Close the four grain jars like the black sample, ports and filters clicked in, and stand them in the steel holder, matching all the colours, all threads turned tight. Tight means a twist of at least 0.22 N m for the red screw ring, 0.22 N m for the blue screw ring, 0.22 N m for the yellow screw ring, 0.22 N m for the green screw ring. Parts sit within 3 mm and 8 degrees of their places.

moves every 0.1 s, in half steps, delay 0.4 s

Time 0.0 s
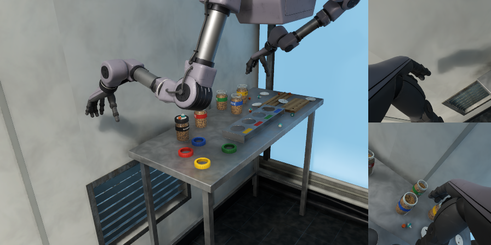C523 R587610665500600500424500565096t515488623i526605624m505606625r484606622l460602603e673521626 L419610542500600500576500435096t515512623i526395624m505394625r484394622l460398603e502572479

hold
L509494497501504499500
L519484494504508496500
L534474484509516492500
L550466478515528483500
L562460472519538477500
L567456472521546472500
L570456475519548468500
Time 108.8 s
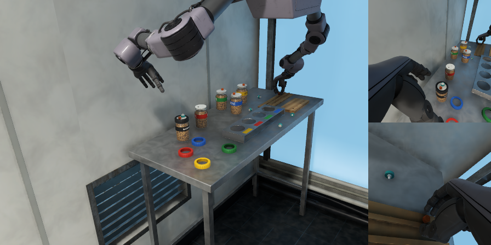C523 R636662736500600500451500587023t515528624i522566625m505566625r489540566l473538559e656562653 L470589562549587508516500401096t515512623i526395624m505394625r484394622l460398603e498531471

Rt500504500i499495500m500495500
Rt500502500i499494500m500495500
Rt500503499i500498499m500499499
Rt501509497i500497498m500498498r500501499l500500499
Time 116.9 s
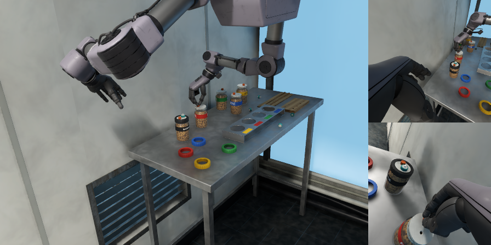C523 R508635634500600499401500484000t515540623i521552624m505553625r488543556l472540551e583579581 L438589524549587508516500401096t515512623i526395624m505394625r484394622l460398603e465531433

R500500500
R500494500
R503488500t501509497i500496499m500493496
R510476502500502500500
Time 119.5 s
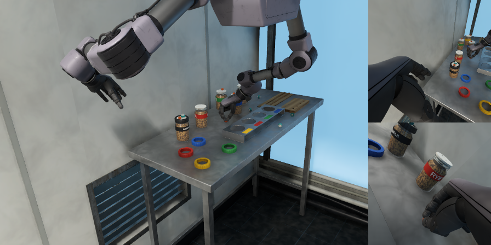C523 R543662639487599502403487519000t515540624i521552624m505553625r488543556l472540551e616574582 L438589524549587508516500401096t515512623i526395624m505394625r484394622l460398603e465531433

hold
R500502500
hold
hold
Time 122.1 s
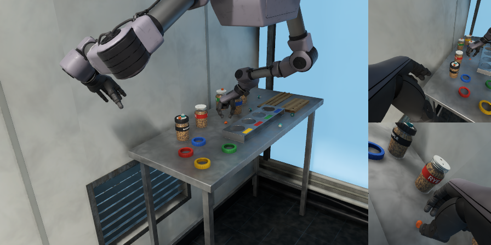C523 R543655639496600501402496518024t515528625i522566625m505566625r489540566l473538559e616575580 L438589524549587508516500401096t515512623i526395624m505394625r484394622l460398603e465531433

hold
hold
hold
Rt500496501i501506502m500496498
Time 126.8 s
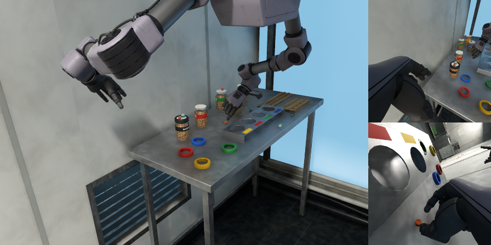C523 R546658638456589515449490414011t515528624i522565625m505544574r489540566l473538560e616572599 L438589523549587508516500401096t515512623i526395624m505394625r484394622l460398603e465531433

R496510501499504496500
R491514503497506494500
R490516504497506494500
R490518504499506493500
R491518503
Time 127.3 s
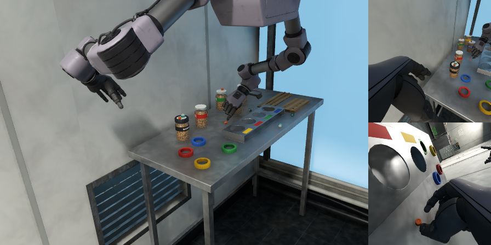C523 R546659639457589516448490415011t515528624i522565625m505544574r489540566l473538560e615572599 L438589524549587508516500401096t515512623i526395624m505394625r484394622l460398603e465531433

R493516501
R494514503t500502500
R497508503t500505500i500497500
hold
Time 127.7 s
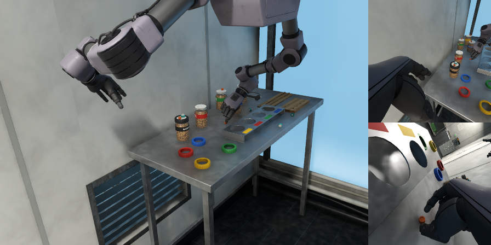C523 R544663639462591516445492417011t515528624i522565625m505544574r489540566l473538560e610574599 L438589524549587508516500401096t515512623i526395624m505394625r484394622l460398603e465531433

Rt500504500
Rt500504500i500497500
Ri500497500
Rt500503500i500497500
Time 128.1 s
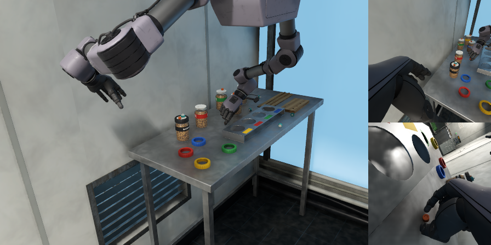C523 R543665640462591516445492417008t515531624i522564625m505544574r489540566l473538560e608574600 L438589524549587508516500401096t515512623i526395624m505394625r484394622l460398603e465531433

Rt500504500i500496500
Rt500502499i500498499l500500499
Rt501506498i500494498m500500498r500500498l500500498
Rt501510496i499490496m500500497r500500497l500500497
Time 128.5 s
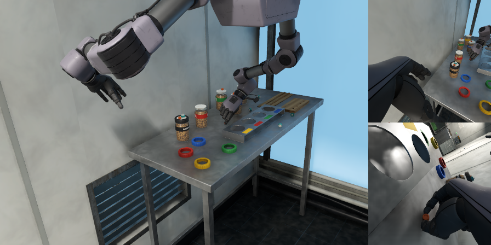C523 R543665640462591516445492417003t515535624i522561625m505544574r489540566l473538560e608574600 L438589524549587508516500401096t515512623i526395624m505394625r484394622l460398603e465531433

R500498500499500499500i499491497m500500497r500500497
R497480500497504494500t502510497i499490497m500500497r500500497l500500498
R494456500495510489500m500500497r500500497l500500498
R486430500488522476500t503507498i500492497m500500497r500500497l500500498
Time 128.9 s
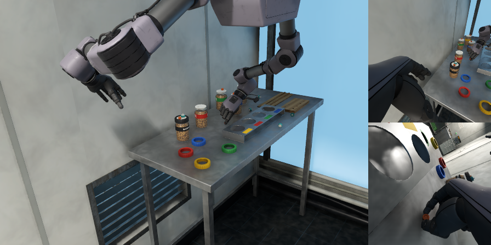C523 R543665640462591516445492417001t515536624i522560625m505544573r489540565l473538559e608574600 L438589524549587508516500401096t515512623i526395624m505394625r484394622l460398603e465531433

R475412499480532464500t502504499i499496498m500500497r500500497l500500498
R455410499472538458500t502505499i499495498m500500497r500501497l500500498
R441418498467542457500t502507498i499493498m500500497l500501498
R425430499463546458500t502508498i499492498m500500497r500501498l500501498
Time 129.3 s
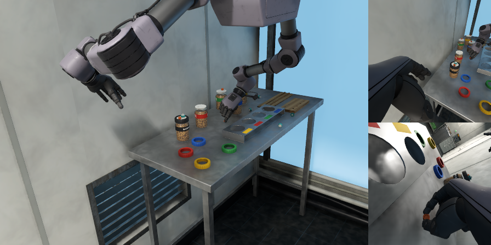C523 R543659640469594515440493420000t514537624i522559625m505544569r489540561l473538556e611574597 L438589523549587508516500401096t515512623i526395624m505394625r484394622l460398603e465531433

R418444497459546462500i499491497r500501498l500501498
R412454497454544463500i499493498m500501498
R407460497453542467500t502504499i500496499r500501499l500501499
R412478494460538475500t502503499i500497499m500501501r500500501l500501500
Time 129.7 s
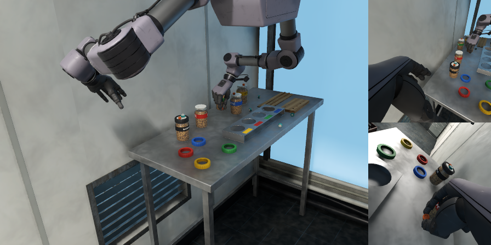C523 R534641639501600499419500441000t515537624i522560625m505544566r488541558l473538553e600576597 L438589524549587508516500401096t515512623i526395624m505394625r484394622l460398603e465531433

R425494493465532481500m500500502r500500502l500500501
R451514497475522488500m500499503l500500502
R476524501486512494500t501505498i500495498
R496522501496506498500t501506498i500494498m500500501
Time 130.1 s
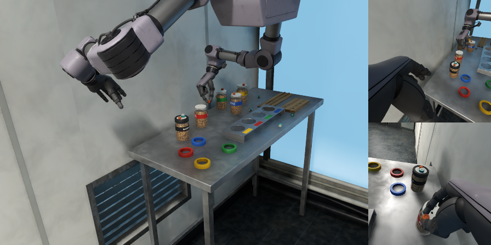C523 R516631637519591464405508468001t515537624i522560625m505545563r488542556l472539552e578575604 L438589524549587508516500401096t515512623i526395624m505394625r484394622l460398603e465531433

Rt501505499i500495499m500501499l500500499
R499502501t501504499i500497499
R500502500500500500500m500499500l500499500
Rm500499501r500500501
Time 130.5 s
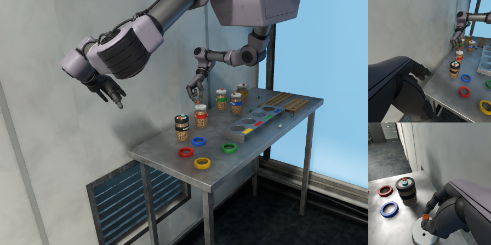C523 R508634636521583448403512480001t515536624i522560625m505544566r488542558l472539553e570572608 L438589524549587508516500401096t515512623i526395624m505394625r484394622l460398603e465531433

Ri500496499
hold
R503502500503500503500
R504506499507500504500
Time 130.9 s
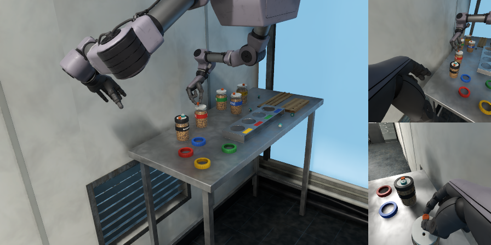C523 R507635636520583447403511481001t515536624i522560625m505544566r488542558l473539553e569572608 L438589523549587508516500401096t515512623i526395624m505394625r484394622l460398603e465531433

R504508499
R500508500
R499508501
R500508500
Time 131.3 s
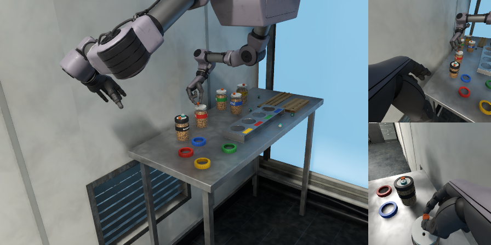C523 R507635636519584449402510481001t515536624i522560625m505544566r488542559l473539553e571573607 L438589524549587508516500401096t515512623i526395624m505394625r484394622l460398603e465531433

hold
hold
hold
hold
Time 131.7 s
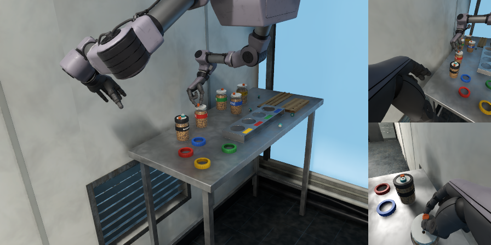C523 R508637636518585450402510481001t515536624i522560625m505544566r488542559l473539553e570573607 L438589524549587508516500401096t515512623i526395624m505394625r484394622l460398603e465531433

Rt500502499i500498499
Rt500501500i500499500
Rt500499500i500501500
R500500500501498501500i500501500
Rt500499500i500501500
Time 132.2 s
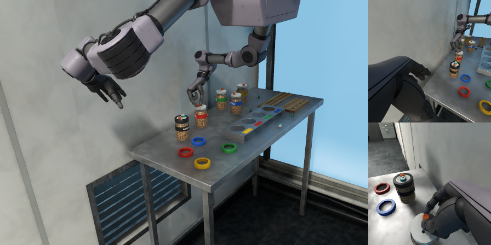C523 R508637636518585450402510481001t515536624i522560625m505544566r488542559l473539553e570573607 L438589524549587508516500401096t515512623i526395624m505394625r484394622l460398603e465531433

R500500500500500500500t500499500i500502500
Rt500497500i500503500
Rt500495500m500500502r500499501l500500501
Rt500495500i500501500m500500505r500499504l500499504
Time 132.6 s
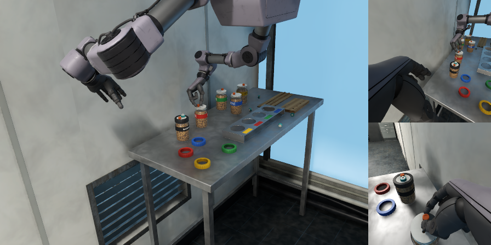C523 R508637636518585451402510480003t515535624i522562625m505544566r488542559l473539553e571573607 L438589524549587508516500401096t515512623i526395624m505394625r484394622l460398603e465531433

Rm500500506r500499505l500499505
Rt500497500i500501500m500500505r500499505
R500494500t500496500i500504500m500500503l500500503
R503486500t500496500
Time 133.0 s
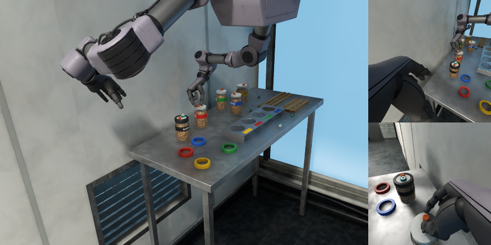C523 R508637636518585450402510481008t515531624i522564625m505544567r488541560l473539554e570573607 L438589524549587508516500401096t515512623i526395624m505394625r484394622l460398603e465531433

R513478502501504501500m500500501r500500501
R530476505504512502500
R562482510514530503500
R586492513523546504500
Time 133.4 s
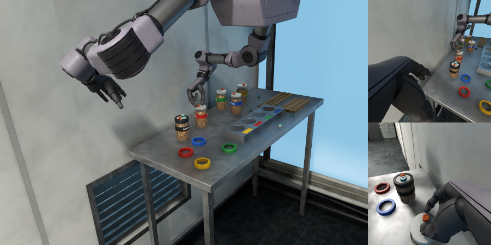C523 R508636636518585450402510481013t515527624i522566625m505543573r489540565l473538559e571573607 L438589524549587508516500401096t515512623i526395624m505394625r484394622l460398603e465531433

R599498512527556502500
R592498510528560501500
R583500510530562500500
R583502510530562497500
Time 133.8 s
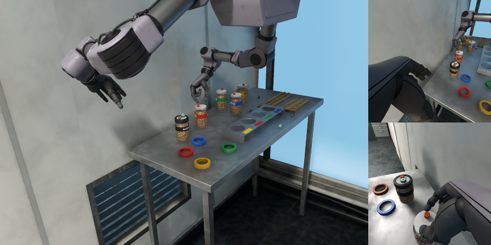C523 R516632638510589455400509496016t515525624i522568625m505543574r489540566l473538559e591576601 L438589524549587508516500401096t515512623i526395624m505394625r484394622l460398603e465531433

R580502512529562492500
R576500517527560488500
R571502526527560485500
R568502538526560481500
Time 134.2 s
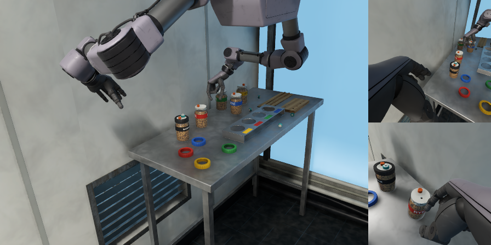C523 R534632641494596474408506540016t515525624i522568625m505543574r489540566l473538559e618573586 L438589524549587508516500401096t515512623i526395624m505394625r484394622l460398603e465531433

R563504553523560478500
R563504567521560478500
R565504581515546481500
R572506591510532485500
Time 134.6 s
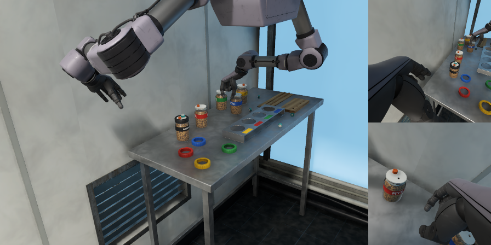C523 R550632646496600495434501575016t515525624i522568625m505543574r489540566l473538559e624571572 L438589523549587508516500401096t515512623i526395624m505394625r484394622l460398603e465531433

R573512593
R571526584503506497500
R553550563
R536572541
